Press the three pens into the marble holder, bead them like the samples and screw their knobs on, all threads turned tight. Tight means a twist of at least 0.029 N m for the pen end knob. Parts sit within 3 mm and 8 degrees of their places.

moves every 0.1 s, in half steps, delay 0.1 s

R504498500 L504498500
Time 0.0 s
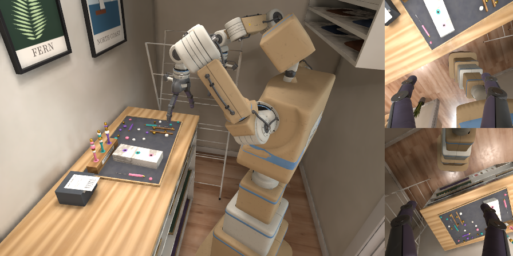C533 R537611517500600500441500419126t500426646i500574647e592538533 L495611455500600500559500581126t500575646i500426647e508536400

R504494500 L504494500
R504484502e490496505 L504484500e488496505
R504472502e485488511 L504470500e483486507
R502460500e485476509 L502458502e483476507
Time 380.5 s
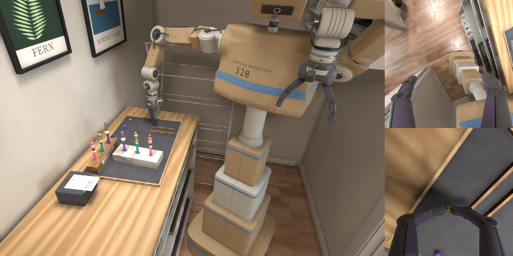C533 R447687563500600500555500417007t500487630i500510631e464566579 L587576402500600500418500557126t500575646i500426647e641507410

R455484435500412500500
R452484432500406500500
R455484433500406500500
R455482433500406502500
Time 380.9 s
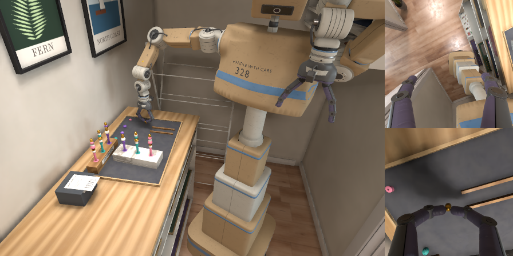C533 R436684548501600499595499470007t500487630i500510631e460569570 L587576402500600500418500557126t500575646i500426647e641507410

R453482434500406502500
R457482433500408502500
R465478433500408502500
R475470434500408502500
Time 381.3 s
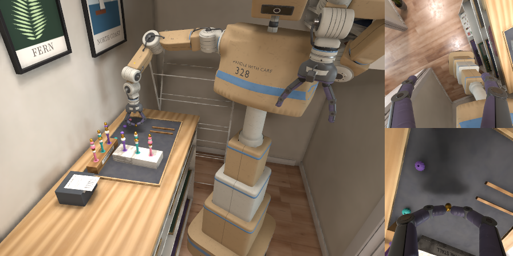C533 R426680533500600499592500540007t500487630i500510631e455570557 L587576402500600500418500557126t500575646i500426647e641507410

R489460431500406502500
R499452432500406502500
R505448431500406500500
R505450431500408500500
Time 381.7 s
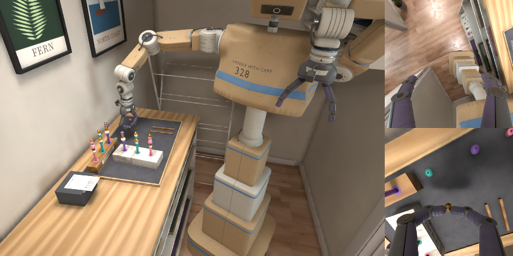C533 R423672518500600500544500590007t500487630i500510631e453566548 L587576402500600500418500557126t500575646i500426647e642506410

R504448429500406500500
R505450431502408500500
R505450433502408500500
R507448431500406500500
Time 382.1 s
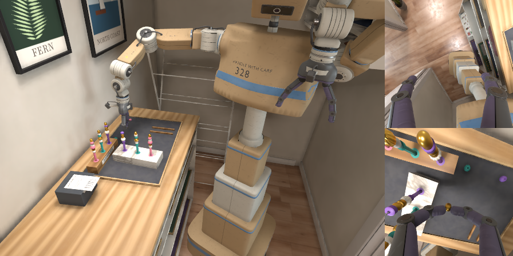C533 R424661503500600500474500597007t500487630i500510631e453560537 L587576402500600500418500557126t500575646i500426647e641506410

R507448431498408500500
R505452435500410500500
R506464445500424500500
R505480459500444500500
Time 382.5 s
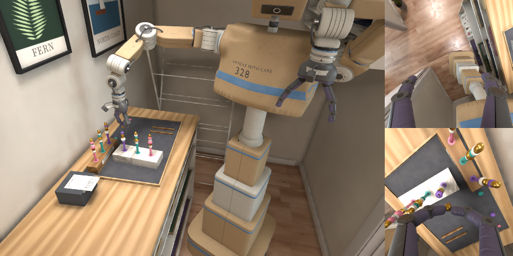C533 R424651488500600500419500559007t500487630i500510631e454554525 L587576402500600500418500557126t500575646i500426647e641506410

R504496478500468500500
R503504492
R504504500498498500500
hold
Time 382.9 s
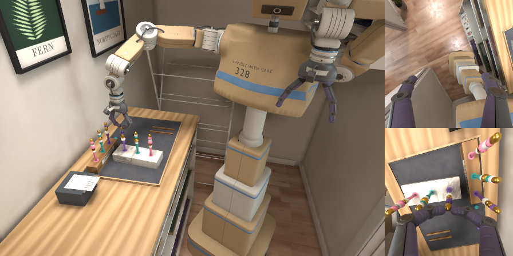C533 R424651483500600500409500541007t500487630i500510631e455554522 L587576401500600500418500557126t500575646i500426647e642506410

hold
hold
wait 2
R504496504
hold
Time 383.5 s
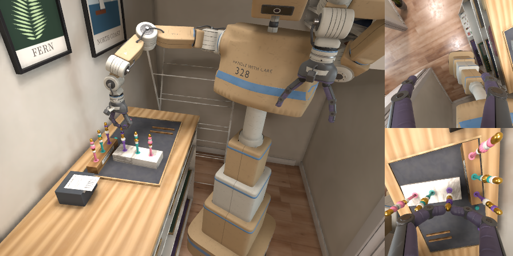C533 R424652484500600500409501541007t500487630i500510631e455554522 L587576402500600500418500557126t500575646i500426647e642506410

hold
hold
R502500504
R502506504
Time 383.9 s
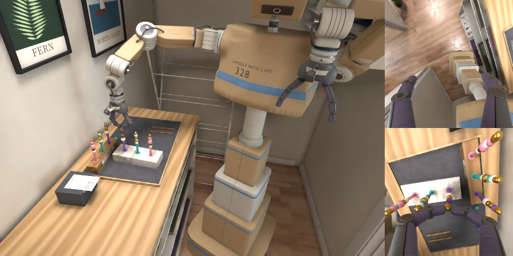C533 R424652484500600500409501541007t500487630i500510631e455555522 L587576402500600500418500557126t500575646i500426647e642506410

R502508504
R502506502
R504502500
R504502500
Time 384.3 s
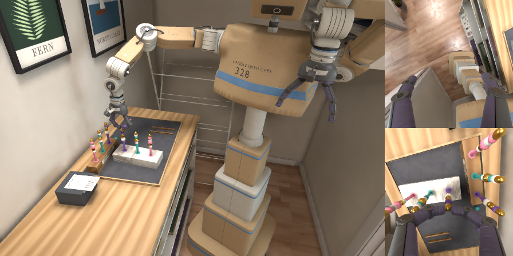C533 R424654484500600500409501541007t500487630i500510631e455556522 L587576402500600500418500557126t500575646i500426647e642506410

hold
R504500502
hold
hold
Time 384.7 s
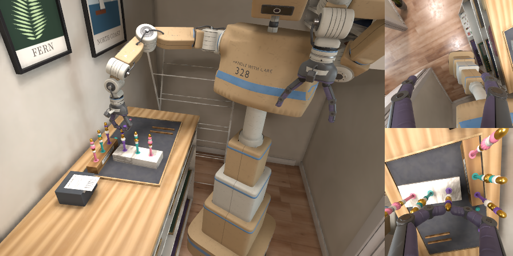C533 R424655484500600500409501541007t500487630i500510631e455556522 L587576402500600500418500557126t500575646i500426647e642506410

Rt500505497i500492496
R504496502t500512492i500482489
R504498502t500520486i500472478
R504500502t500523481i500468471
R504506502
R504514502t500523481i500467470
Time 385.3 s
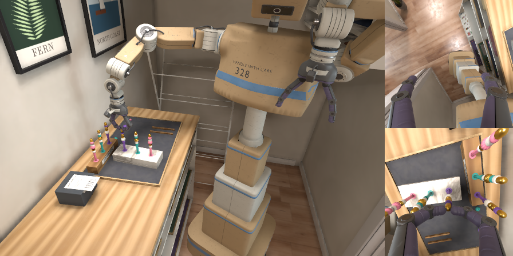C533 R424655484500600499409501541007t500487630i500511631e455556522 L587576402500600500418500557126t500575646i500426647e641506410

R504520502
R502526504t500523482i500466471
R502526504
hold
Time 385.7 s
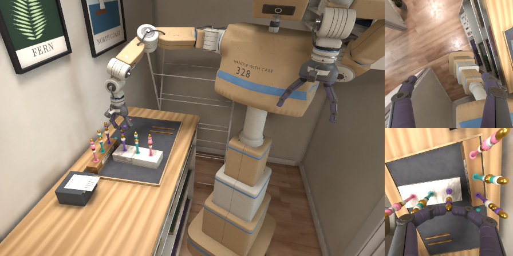C533 R424655484500600499409500541007t500488629i500512629e455557521 L588576402500600500418500557126t500575646i500426647e641506410

R502512506
R502500506
R502500504
R502500504
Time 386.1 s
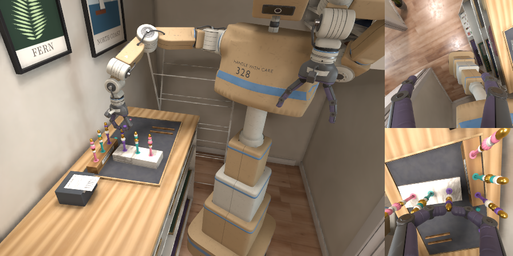C533 R424655484500600500409500541007t500488630i500512630e455557521 L587576401500600500418500557126t500575646i500426647e641507410

hold
hold
R504502502500544500500
R504502502500588500500
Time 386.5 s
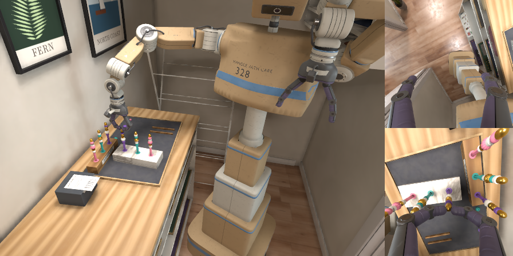C533 R424655484500600499411500545007t500488630i500511630e455557522 L587576402500600500418500557126t500575646i500426647e641506410

R502502502502604500500
R502502502502604500500
R504502502500606500500
R504502504500604500500
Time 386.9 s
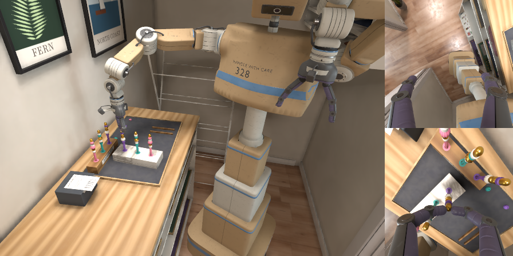C533 R424655484500600500467500594007t500488630i500511631e455560523 L587576402500600500418500557126t500575646i500426647e641506410

R502502502500608500500
R502502502500606500500
R502502502500606500500
R502502504502606500500
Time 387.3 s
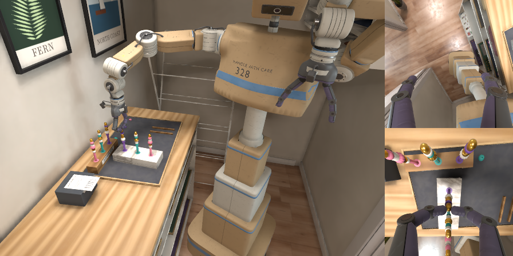C533 R424655484500600499544501590007t500488630i500511631e455564524 L587576402500600500418500557126t500575646i500426647e641506410

R502502504502606500500
R502502502500606500500e502506494
R502502504500606500500
R502502504500606500500e502504494
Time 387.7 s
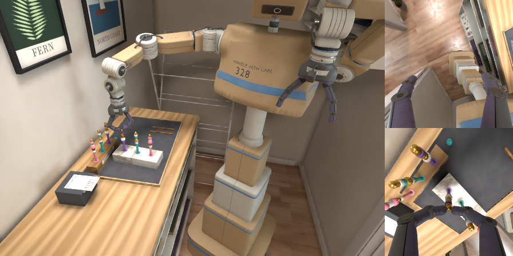C533 R424655484500600500595500532007t500488630i500511631e455565524 L587576401500600500418500557126t500575646i500426647e641507410

R502502504500606500500
R502502504500606500500e499500492
R502502504500608500500
R502502502500604500500e501502490
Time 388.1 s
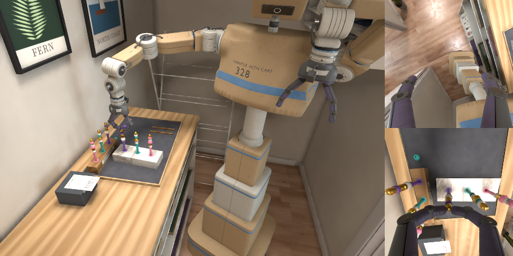C533 R424655484500600499589500455007t500488630i500511631e455565524 L587576401500600500418500557126t500575646i500426647e641506410

R502502504500606500500
R502502504500604500500e501502492
R502502504500608498500
R502502504500604498500e501504490
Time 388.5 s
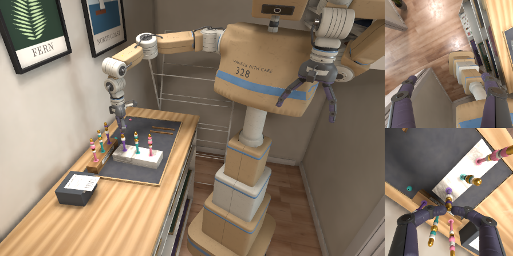C533 R424655484500600500531500405007t500488630i500511631e455565524 L587576401500600500418500557126t500575646i500426647e641506410

R504502504500604500500
R504502504500604500500e500502496
R502500504500606500500
R502500502500606500500e501500492
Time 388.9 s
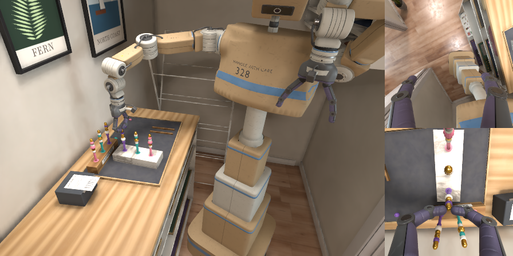C533 R424655484500600499454500411007t500488630i500511631e455565524 L587576402500600500418500557126t500575646i500426647e641507410

R504502504500606500500
R504502504500604500500
R502500504500606500500
R502500502500600500500e501508490
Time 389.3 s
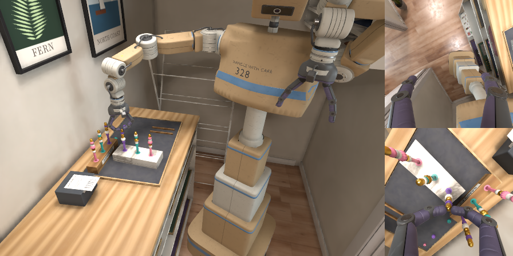C533 R424655484500600499404500470007t500488630i500511631e455567524 L587576402500600500418500557126t500575646i500426647e641507410

R504500502502560500500
R504500502500524500500
hold
hold
